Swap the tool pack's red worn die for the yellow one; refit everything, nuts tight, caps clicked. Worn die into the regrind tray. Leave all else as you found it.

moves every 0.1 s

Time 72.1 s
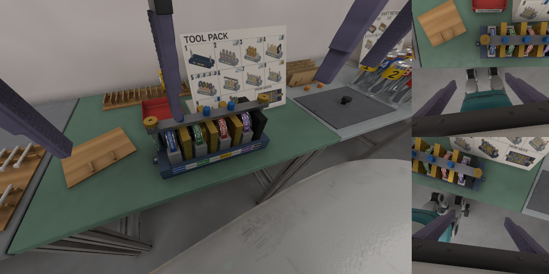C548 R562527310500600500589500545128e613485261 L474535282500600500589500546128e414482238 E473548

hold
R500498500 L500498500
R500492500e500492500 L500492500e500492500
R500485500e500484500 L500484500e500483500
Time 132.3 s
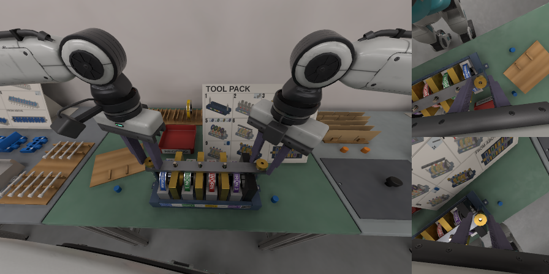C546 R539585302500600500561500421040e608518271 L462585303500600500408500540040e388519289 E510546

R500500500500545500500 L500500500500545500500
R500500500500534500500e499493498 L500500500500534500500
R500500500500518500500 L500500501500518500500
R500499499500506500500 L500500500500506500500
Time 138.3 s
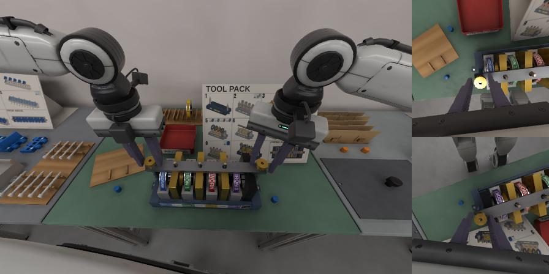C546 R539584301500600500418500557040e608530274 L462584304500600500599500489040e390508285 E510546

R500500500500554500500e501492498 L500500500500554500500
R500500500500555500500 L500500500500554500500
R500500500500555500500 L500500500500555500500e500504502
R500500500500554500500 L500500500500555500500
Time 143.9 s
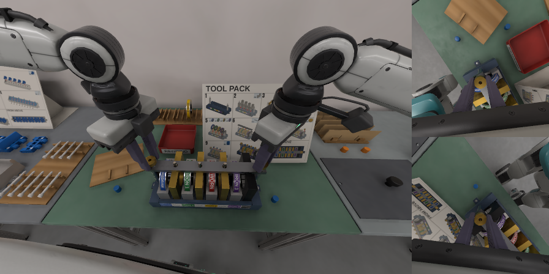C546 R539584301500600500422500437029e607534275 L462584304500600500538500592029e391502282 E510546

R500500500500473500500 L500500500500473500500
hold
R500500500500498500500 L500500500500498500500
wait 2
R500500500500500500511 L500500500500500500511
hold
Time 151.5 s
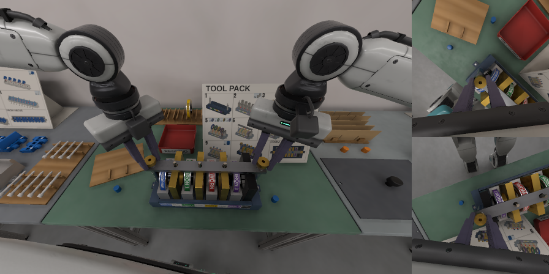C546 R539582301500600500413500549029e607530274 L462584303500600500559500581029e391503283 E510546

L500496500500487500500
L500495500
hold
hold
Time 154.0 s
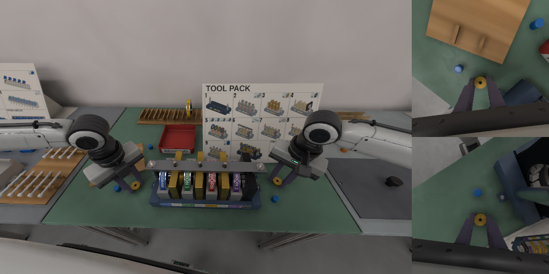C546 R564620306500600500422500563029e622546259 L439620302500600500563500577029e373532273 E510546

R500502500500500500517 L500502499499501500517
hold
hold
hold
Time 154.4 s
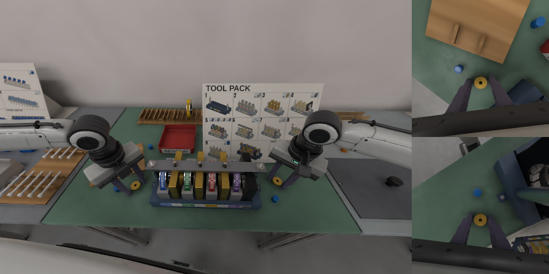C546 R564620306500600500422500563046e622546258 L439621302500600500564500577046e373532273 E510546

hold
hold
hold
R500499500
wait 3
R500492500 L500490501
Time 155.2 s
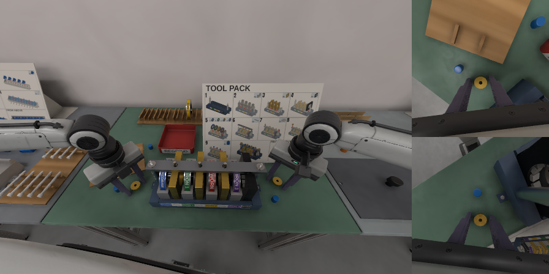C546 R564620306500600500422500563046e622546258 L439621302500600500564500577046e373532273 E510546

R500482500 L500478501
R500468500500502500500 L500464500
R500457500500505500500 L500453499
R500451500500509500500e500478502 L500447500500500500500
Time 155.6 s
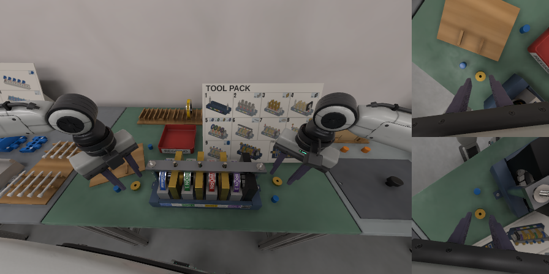C546 R564607306500600501425499566046e623541258 L439605302500600500564500577046e372530270 E510546

R500451500499512500500e499477502 L500446500e500492498
R499451500499513500500e497478503 L500447500e502485499
R496452499499514500500e494479505 L500452500499501500497e503481500
R484458499500516500500 L500464501500507500500
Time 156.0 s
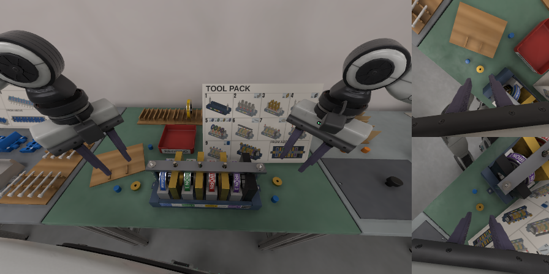C546 R564585306500600500439500580046e621532259 L439583302501600500564499576046e372524268 E510546

R471469499500516500500 L501480501500514501500
R460483498499515500500 L501491502499518501500
R453494498499515500500 L502497503499519500495
R450499497500514500500e467488527 L502500502500519500500
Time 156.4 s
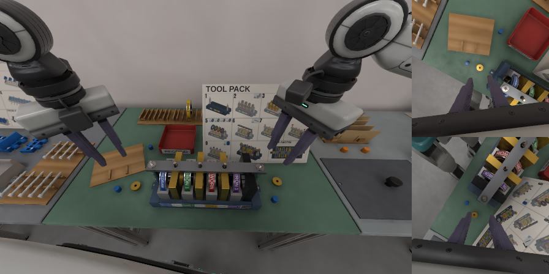C546 R547577305500600500460500592046e611526270 L440577303500600500581500558038e373522270 E510546

R449500497500514500500 L502500502500519500497
R449500497500514501500 L502500502500519500500
R450500498500513501500 L502500502500518499500
R450500498500513501500 L502500502500518499500
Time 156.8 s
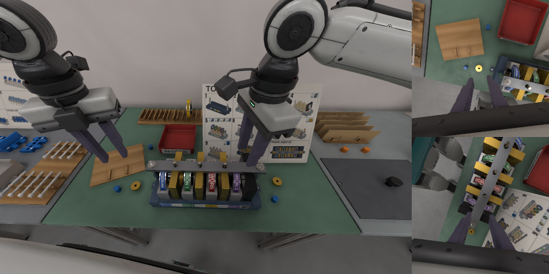C546 R525576304500600500480500598046e595521281 L441577303500600500595500532035e374522271 E510546

R450501497500514501500 L502500501500518500495
R452504497501513500500e459492513 L502500501501517500500e502497501
R457507498501512500500e462495510 L502500501501515500500
R472512498500508501500e477501506 L501500501500509500500
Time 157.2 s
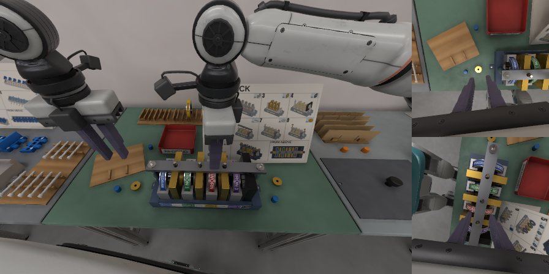C546 R504578303501600500500500600046e576519287 L442577304500600500600500507030e374521272 E510546

R488515499
R498510501
hold
R500500500
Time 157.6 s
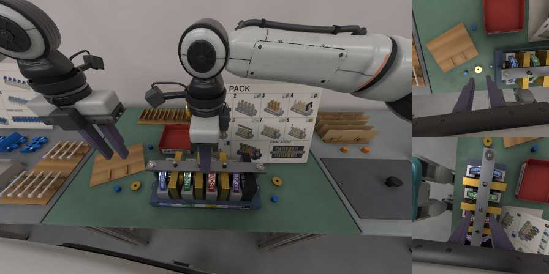C546 R500582303500600500503500600046e574520288 L442577304500600500600500504030e375521272 E510546

hold
R500501500
R500506500
R500512499
R500515499500501500500
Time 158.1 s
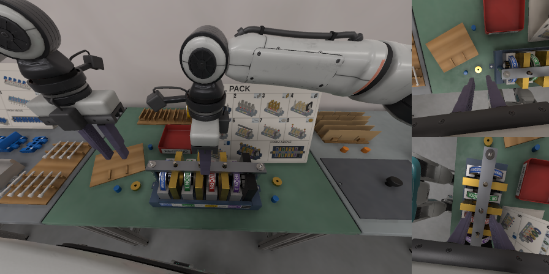C546 R500585302500600500503500600046e574522288 L442577304500600500600500504030e375521272 E510546

R500514500
R500508500
hold
hold
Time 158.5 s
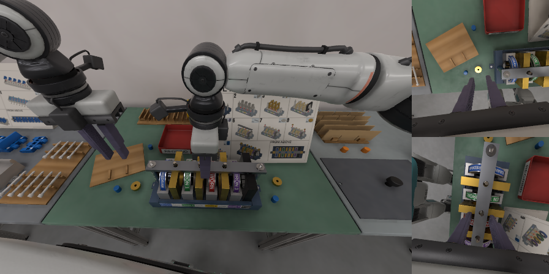C546 R500589302500600500503500600046e574524289 L442577304500600500600500504030e375521272 E510546

R500500500500500500460
R500500500500500500460
R500500500500500500460
hold
R500500500500500500468
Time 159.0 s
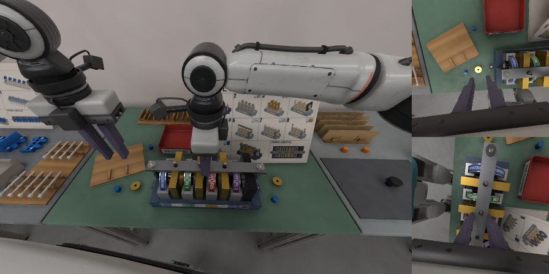C546 R500589302500600500503500600032e574524289 L442577304500600500600500504030e375521272 E510546

hold
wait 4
R500495500 L500500500500504500500
R500491500 L500500500500507500500
R500485500 L500500500500505500500
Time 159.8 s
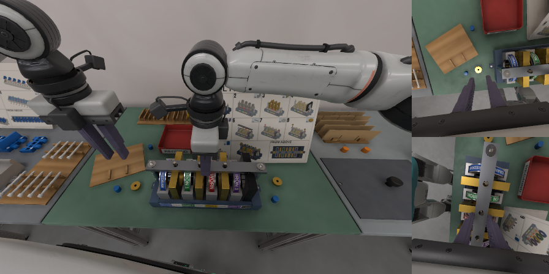C546 R501587302500600500504500600032e574523288 L442577304500600500600500499030e375521272 E510546

R499482500
R499479500
R501479500
R506481500
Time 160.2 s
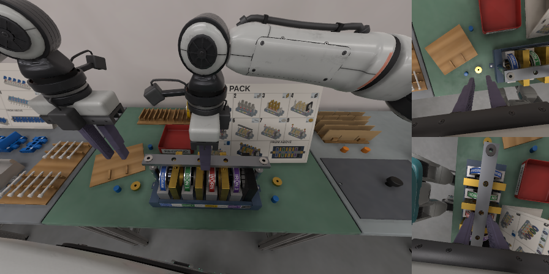C546 R500580302500600500503500600032e574520288 L442577304500600500600500497030e375521272 E510546

R514484499
R525489499
R535495499e532499490
R541498499e537501487
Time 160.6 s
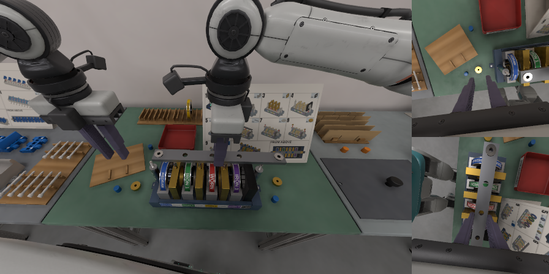C546 R511576302499600500503500600032e584519285 L442577304500600500600500497030e375521272 E510546

R544498499e539502484 L501500499
R544498498e537504483 L508500499
R544498498e535505481 L518500499
R544497499500500499500e533504479 L533500499
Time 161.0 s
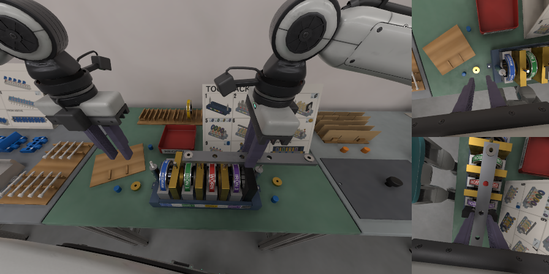C546 R528576301499600500503500600032e601521277 L444577304500600500600500498030e377519275 E510546

R545497499e533504476 L545499499500500500497
R545498498e532505474 L550499499
R544498498e530506473 L552500498
R543497498e526505473 L552500498
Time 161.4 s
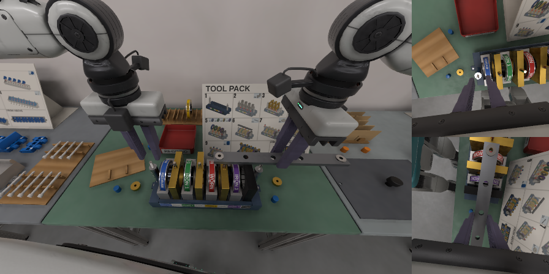C546 R550576301499600500503500600032e615524265 L467577304499600500600501497029e393510289 E510546

R543497499e525507472 L552500498500500499497
R539498499e520506475 L552500498
R533498499e515504479 L552499499
R523497499e510502485 L550500499
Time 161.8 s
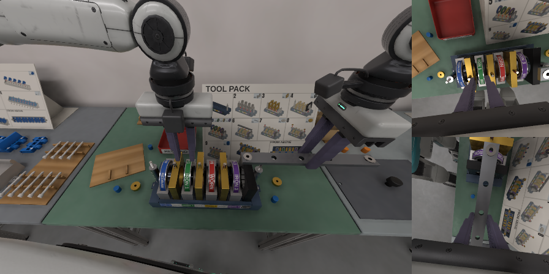C546 R567576300499600500503500600032e624527254 L490577303499600499600501498026e415504299 E510546

R514497499e505500491 L547502499
Re502498496 L532507499
R501497500 L516511499
L505508500
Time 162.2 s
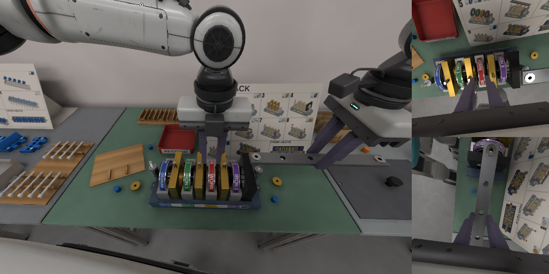C546 R571576300500600500503500600032e626527252 L505580302499600499600501498026e430503303 E510546

hold
hold
hold
hold
hold
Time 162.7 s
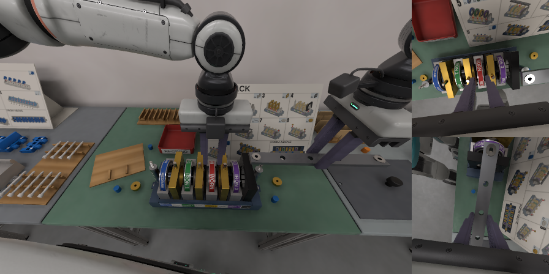C546 R571576300500600500503500600032e626527252 L505580302500600500600500497026e430504303 E510546

hold
hold
L499506500
L499513499
L500516499
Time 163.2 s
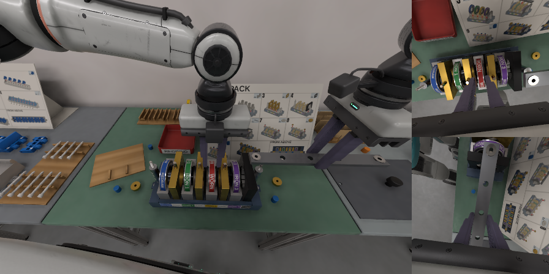C546 R571576300500600500503500600032e626527252 L505584302500600500600500497026e430505304 E510546

L500516500
L500516500
L500515500
L500513499e502502501
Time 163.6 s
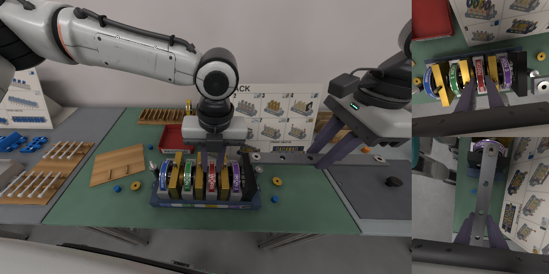C546 R571576300500600500503500600032e626527252 L505591302500600499600500497026e431508305 E510546

L500510499
L499505500
L500502500
L500500500
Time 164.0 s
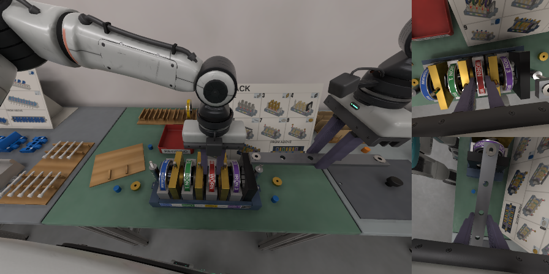C546 R571576300500600500503500600032e626527252 L505593302500600500600500497026e432509305 E510546

L500499500501500500474
hold
L500500499
hold
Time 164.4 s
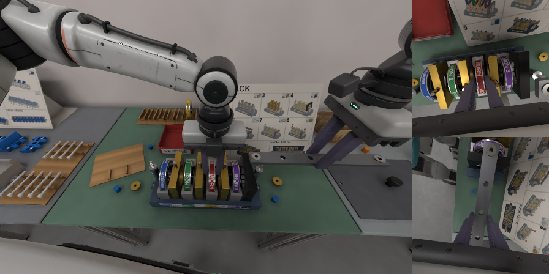C546 R571576300500600500503500600032e626527252 L505593302500600500600500497017e432508305 E510546

hold
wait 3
L499492500
L499484500
L500475500
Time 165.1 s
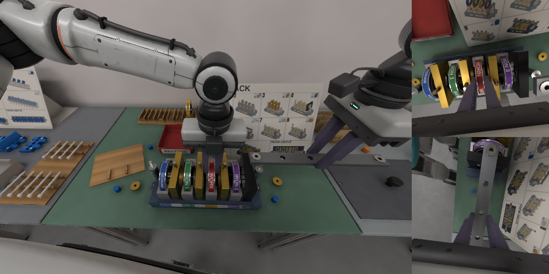C546 R571576300500600500503500600032e626527251 L505590302500600500600500497018e431507305 E510546

L500469500
L500466500
L500464500
L500457499e498482490
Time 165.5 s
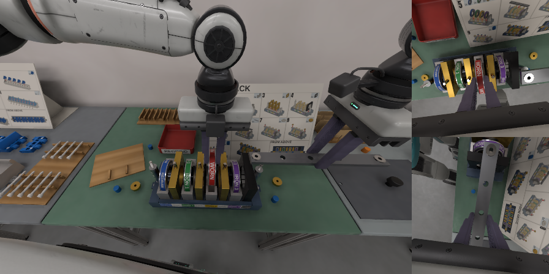C546 R571576300500600500503500600032e626527251 L505579302500600500600500497018e430503302 E510546

L499451501500500499500e496480488
L494456510502496497500
L487468522505492494500
L480482532507489492500
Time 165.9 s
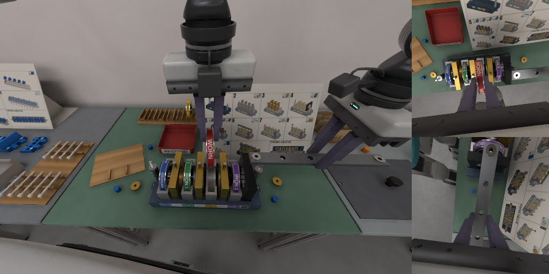C546 R571576300500600500503500600032e626527252 L502560307504600503600495503018e424497298 E510546

L477493536507487491500
L477497537506486490500
L477497538506486490500e466511491
L477499537506487490500e468512490
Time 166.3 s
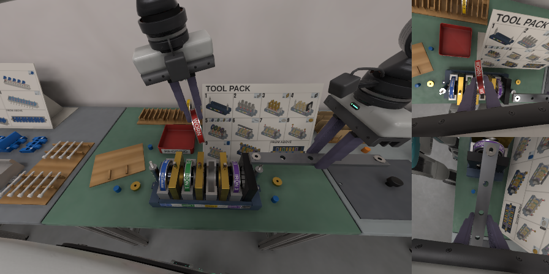C546 R571576300500600500503500600032e626527251 L492559324517597515595480523018e408501294 E510546

L477502536506487489500e469515490
L478507535505487488500e470519490
L479511533504487488500e472521490
L480516532504487488500e474522490
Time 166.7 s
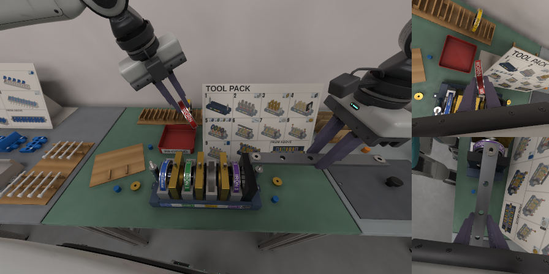C546 R571576300500600500503500600032e626527251 L484562338528592526586464537018e395510290 E510546

L482520531504487487500e476522489
L482521530504488487500
L482522529503489487500
L485529524502491488500
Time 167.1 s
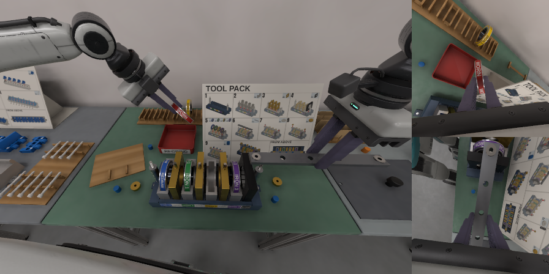C546 R571576300500600500503500600032e626527251 L474574354541583538566445551018e385520286 E510546

L489535518502493491500
L494530509502496495500
L499519502
L502507498
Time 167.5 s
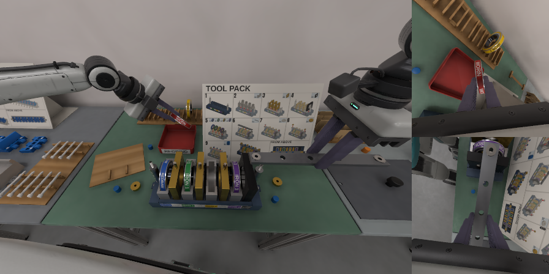C546 R571576300500600500503500600032e626527251 L471588359544579542558439554018e382528284 E510546

hold
hold
hold
L500496499501500498500
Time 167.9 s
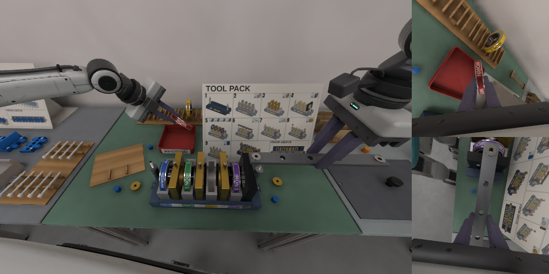C546 R571576300500600500503500600032e626527251 L471589359544579542558439554018e382528285 E510546

hold
L500500499
L500506499
L500513499e501502501
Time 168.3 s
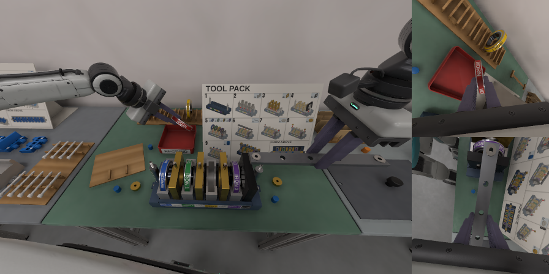C546 R571576300500600500503500600032e626527251 L471591359545579542557439554018e382529285 E510546

L500519499e503503503
L500518499
L500514499
L500508499502500499500
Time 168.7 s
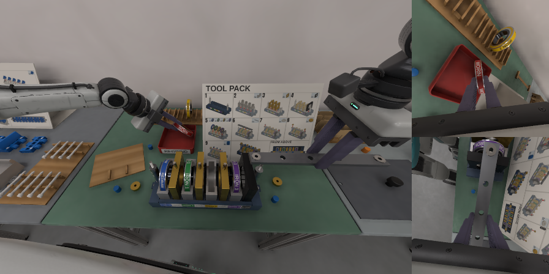C546 R571576300500600500503500600032e626527251 L472600359545579542557438554018e383531286 E510546

L500506499
L500506499500500500539
hold
hold
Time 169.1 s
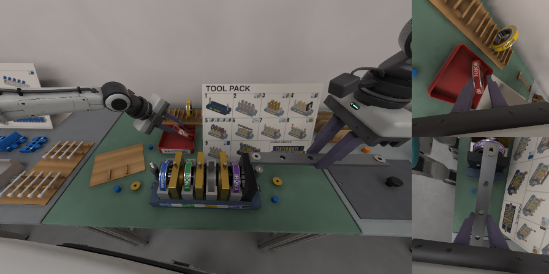C546 R571576300500600500503500600032e626527251 L472602360545579542558439554033e383532287 E510546

hold
hold
hold
L499505499
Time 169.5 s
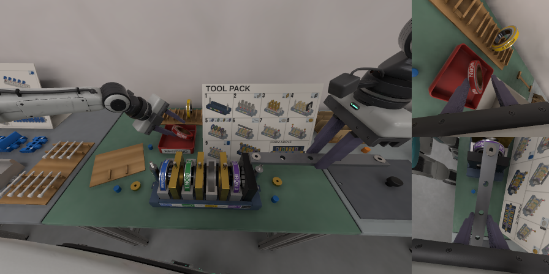C546 R571576300500600500503500600032e626527252 L472602359545579542557438554057e383532286 E510546

L498514497
L496521496
L494525495
L492520493
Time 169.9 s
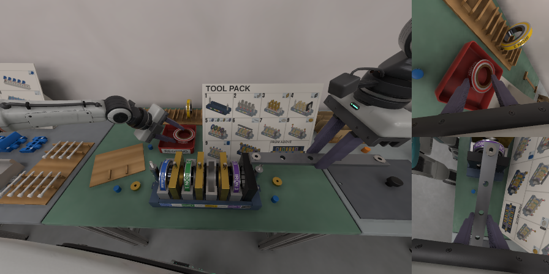C546 R571576300500600500503500600032e626527252 L470612358545578542557438554057e382535286 E510546

L489510489
L490503490
hold
hold
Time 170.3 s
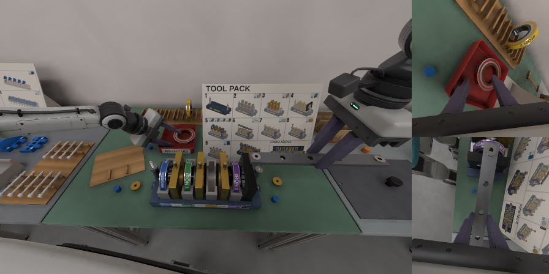C546 R571576300500600500503500600032e626527252 L467613355545578543557438554057e379536283 E510546

hold
hold
L499492499
L499482499e497492496
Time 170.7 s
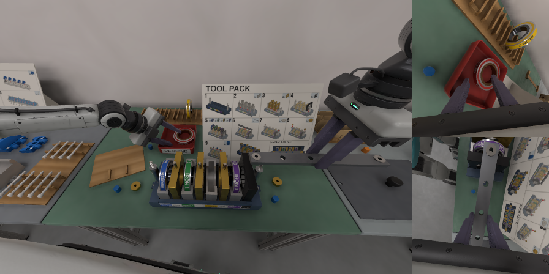C546 R571576300500600500503500600032e626527252 L466611355545579542557438554057e379536282 E510546

L500471500e498487496
L500463501499501501500
L500461502497503506500
L500463504495505511500
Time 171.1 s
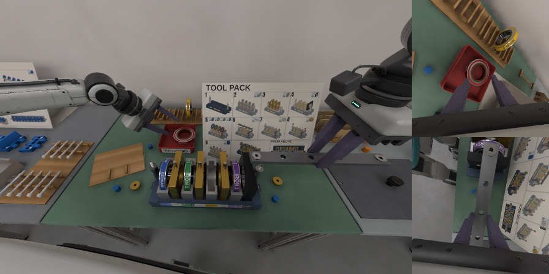C546 R571575300500600500503500600032e626527252 L467594355541582539563443554057e379529282 E510546

L500468506493506513500
L499472509493507514497
L499477513496509514500
L498482517498511514500
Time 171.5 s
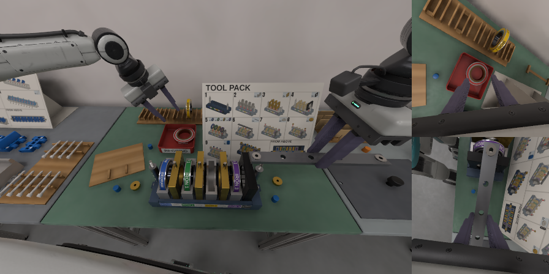C546 R571575300500600500503500600032e626526252 L466583360527592527579463548056e390521291 E510546

L497488521500511513500
L497492525502512512492
L496496527503512512500e527491516
L496498527503512512495
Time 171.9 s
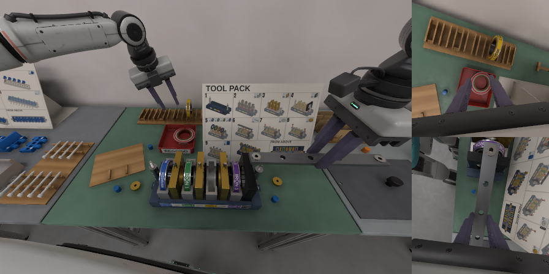C546 R571576300500600500503500600032e626527252 L465581371514596525592478532041e402517299 E510546

L496499527502513511500
L496499528502513511496
L496500528502513511500
L496504527502512511500
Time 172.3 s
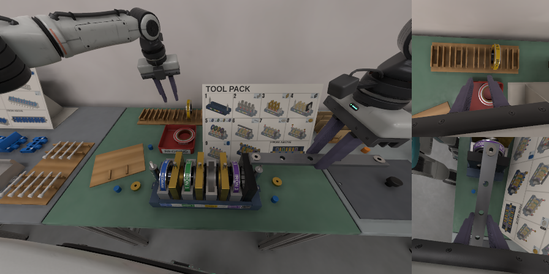C546 R571576300500600500503500600032e626527252 L463581384503597525599494512037e415517305 E510546

L497509521502508508500
L498513512501504504500
L499508505
L499502502
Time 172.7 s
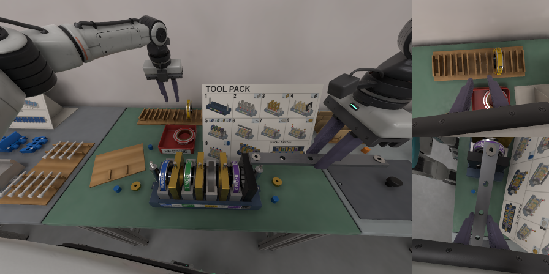C546 R571576300500600500503500600032e626527252 L463585388499597526600499506037e423520308 E510546

L499499500501500500500
hold
L500500500
R500497499 L501500500
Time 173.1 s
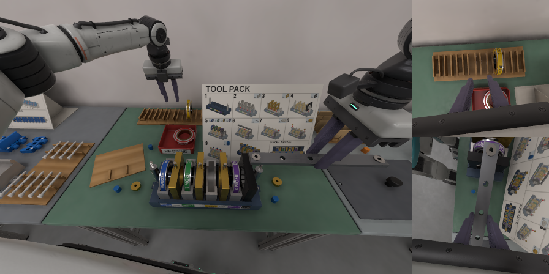C546 R571576300500600500503500600032e626527252 L463585388499597526600499506037e422520308 E510546

B504500490
L500499500 B510500476
R501498500 L502500501 B514500467
B512500471
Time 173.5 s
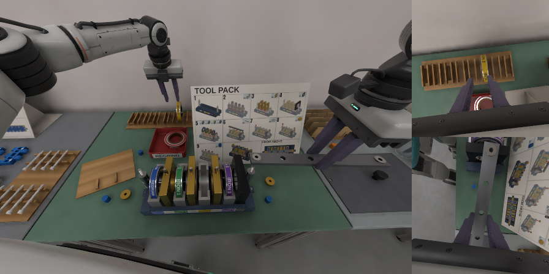C546 R571576300500600500503500600032e626527251 L463585389499596526600499506037e422520308 E510546

B506500486
R498497499 L497498498
hold
L499500500
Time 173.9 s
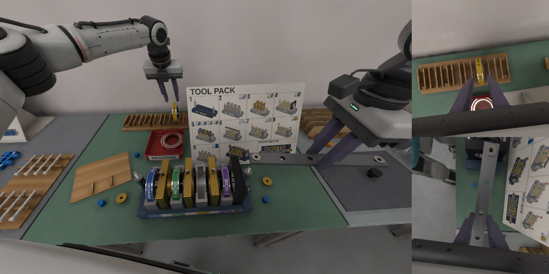C546 R571576300500600500503500600032e626527252 L463585389499597526600499506037e423520308 E510546

hold
hold
hold
L499508502
